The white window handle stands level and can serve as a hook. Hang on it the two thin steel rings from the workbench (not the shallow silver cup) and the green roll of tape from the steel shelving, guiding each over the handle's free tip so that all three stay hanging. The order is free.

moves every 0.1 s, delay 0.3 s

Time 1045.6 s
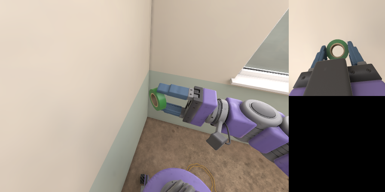C548 R509558306406500535499600500059e576553223 E505548

B570482487
B569483487
B566484487
B564484487
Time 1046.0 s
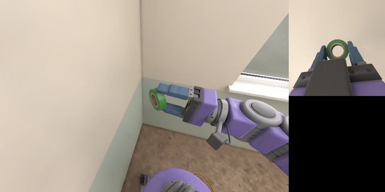C548 R509558306406500535500600500059e577553226 E505548

B562484488
B562485488
B558486489
B556486489
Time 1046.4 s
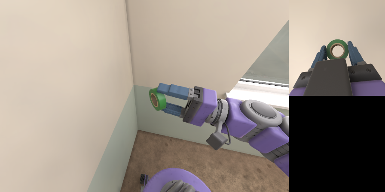C548 R509558306406500535500600500059e576553224 E505548

B553487490
B551488491
B548488491
B545489491
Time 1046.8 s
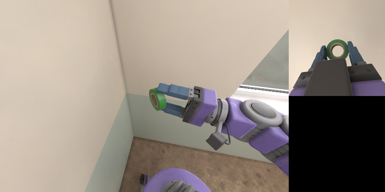C548 R509558306406500535499600500059e577553226 E505548

B542490492
B540490492
B536491493
B533492494
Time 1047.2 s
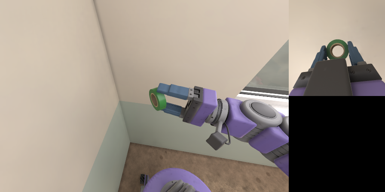C548 R509558306406500535499600500059e577553226 E505548

B529493495
B526494495
B523495495
B519495496
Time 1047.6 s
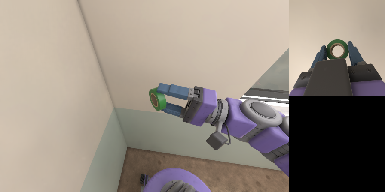C548 R509558306406500535499600500059e577553226 E505548

B515496497
B511497498
B507498499
B504499499
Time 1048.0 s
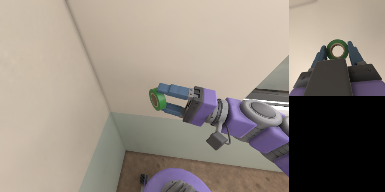C548 R509558306406500535499600500059e577553226 E505548

B501499500
B500495500
B500488499
B501481499
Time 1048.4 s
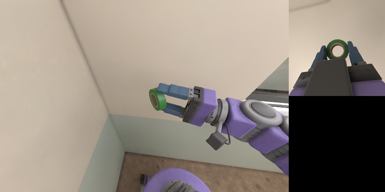C548 R509558306406500535499600500059e577553226 E505548

B501475499
B501469498
B502464498
B502459498
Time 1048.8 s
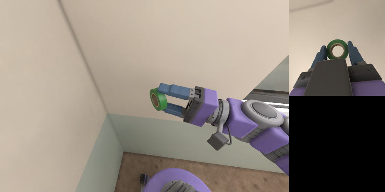C548 R511558306406500535500600500059e580552226 E505548

B502454497
B502449497
B503445497
B503441497
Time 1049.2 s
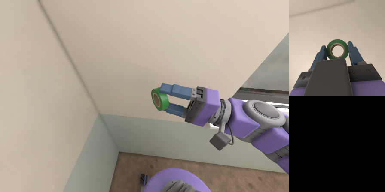C548 R511558306406500535499600500059e577552226 E505548

B503437497
B503433496
B503432496
B503429496
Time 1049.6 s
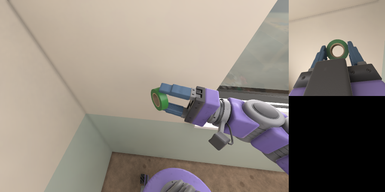C548 R511558306406500535500600500059e576552226 E505548

B503428496
B503427496
B503427496
B503426496
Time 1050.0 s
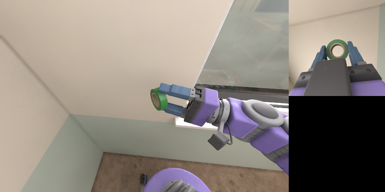C548 R510558306406500535500600500059e575552227 E505548

B503428496
B503428496
B503430496
B503432496
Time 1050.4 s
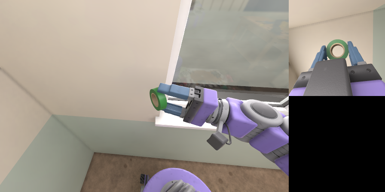C548 R510558306406500535499600500059e574553227 E505548

B503437496
B503439497
B503443497
B502447497
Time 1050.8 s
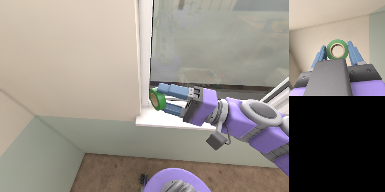C548 R509558306406499535499600500059e576553227 E505548

B502451497
B502456497
B502462498
B502468498
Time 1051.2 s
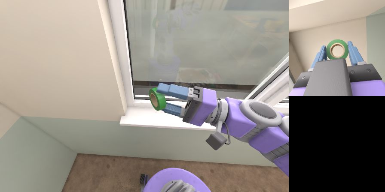C548 R509558306406499535499600500059e576553227 E505548

B501473499
B501479499
B501486499
B500492499
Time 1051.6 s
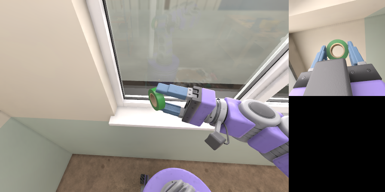C548 R508558306406499535499600500059e575553227 E505548

hold
hold
hold
hold
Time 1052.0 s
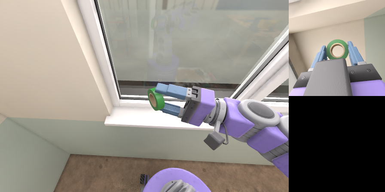C548 R508558306406500535499600500059e575553227 E505548

hold
hold
B503496500
B509487501
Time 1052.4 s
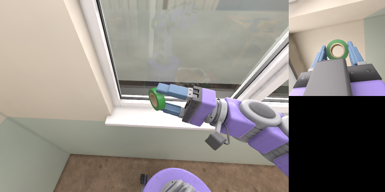C548 R509558306406500535499600500059e577553227 E505548

B517477502
B524467503
B530458504
B534453505
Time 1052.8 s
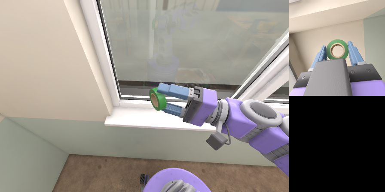C548 R510558306406500535500600500059e581552227 E505548

B536450505
B537450505
B536452504
B534455504
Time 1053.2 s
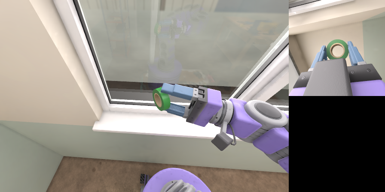C548 R512558306406499535499600500059e580553226 E505548

B529461504
B523469503
B516478502
B508488501
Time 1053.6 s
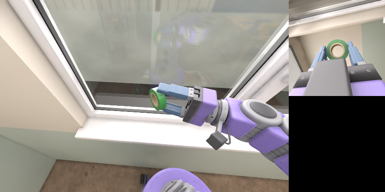C548 R509558306406499535499600500059e574553225 E505548

B502495500
B500491500
B500481500
B499471500
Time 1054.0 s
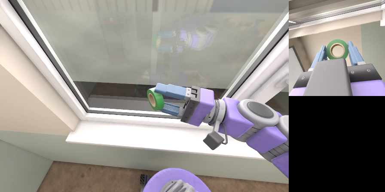C548 R507558306406499534499600500059e573553226 E505548

B499461500
B500453499
B500447499
B500443499
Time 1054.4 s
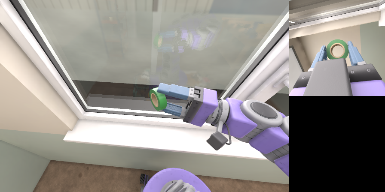C548 R511558306406500535500600500059e582552226 E505548

B500438500
B500435500
B500433499
B500431499
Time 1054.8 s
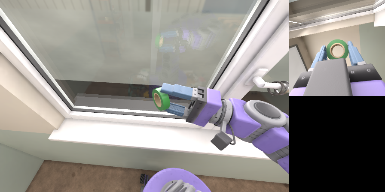C548 R512558306406500535499600500059e577553227 E505548

B500432499
B500434499
B500437499
B500441500
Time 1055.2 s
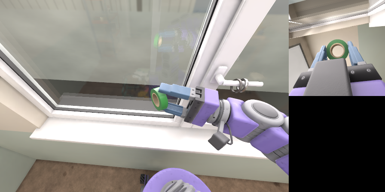C548 R510558306406500535499600500059e578553226 E505548

B500446500
B500454499
B500461499
B500469500
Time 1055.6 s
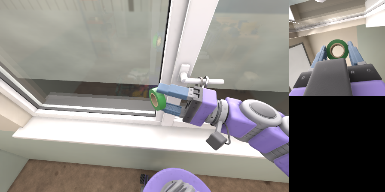C548 R509558306406499535499600500059e576553227 E505548

B500478500
B500489500
hold
hold
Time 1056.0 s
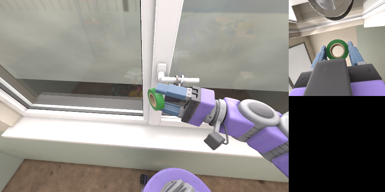C548 R508558306406499535499600500059e573553227 E505548

hold
hold
hold
hold
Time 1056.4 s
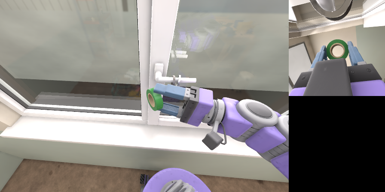C548 R508558306406500535500600500059e576553227 E505548

hold
hold
hold
R511499498500502500500e495493495
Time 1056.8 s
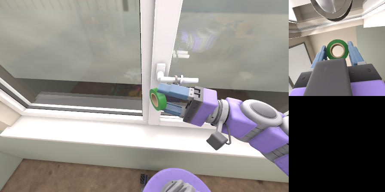C548 R510558306406500535499600500059e577553226 E505548

R524500497500503500500e491487490
R535500496500505500500e489482491
R542500495500506500500e495486491
R545500495500506499500
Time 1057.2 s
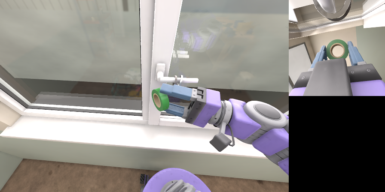C548 R513558306407500537499600500059e576552225 E505548

R545499495500506500500
R545500495500506500500
R546500495500506500500
R545500496500507500500
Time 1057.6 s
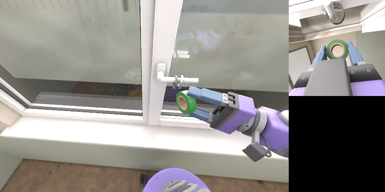C548 R533558303411500546499600500059e575546220 E505548

R545501502500509500500
R536500517500511500500
R525499532500514500500
R513499543500516499500
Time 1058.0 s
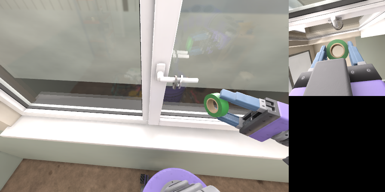C548 R551559302416500554500600500059e580547217 E505548

R502499544500516499500
R497499537500513500500e492499509
R497499526500510500500
R499499514
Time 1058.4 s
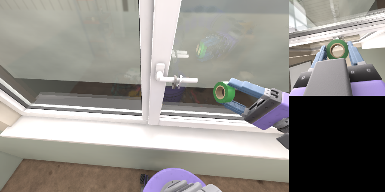C548 R559559318429500570500600500059e583548221 E505548

hold
hold
hold
R494498500
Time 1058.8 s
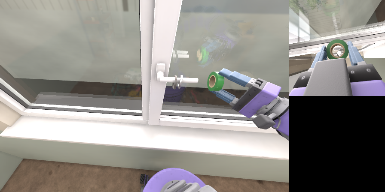C548 R559559326435500576500600500059e581547223 E505548

R489498501
R483499501
R480499500
R478498500
